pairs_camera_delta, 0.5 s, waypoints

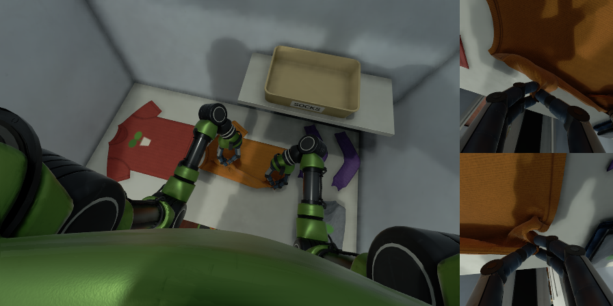R 188 127 847, -11 74 67, 96 25 -12, 0, tips 0 -9 144, 12 5 146, -12 4 146. L -10 34 840, -11 71 69, 99 5 10, 0, tips 0 7 145, 12 -7 147, -12 -6 146. Base. Camera 891, 0 -39 -92

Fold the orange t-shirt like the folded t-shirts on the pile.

R: position x=+0 y=-1 z=+1 rotation rx=-0.6 ry=-0.3 rz=+0.1 grip=+1 thumb thumb_x=+0 thumb_y=+27 thumb_z=-16 index index_x=+0 index_y=-21 index_z=-12 middle middle_x=+0 middle_y=-23 middle_z=-13 | L: position x=+1 y=-3 z=+3 rotation rx=-0.3 ry=+0.1 rz=+0.4 grip=+1 thumb thumb_x=+0 thumb_y=-28 thumb_z=-18 index index_x=+0 index_y=+24 index_z=-13 middle middle_x=+0 middle_y=+22 middle_z=-12
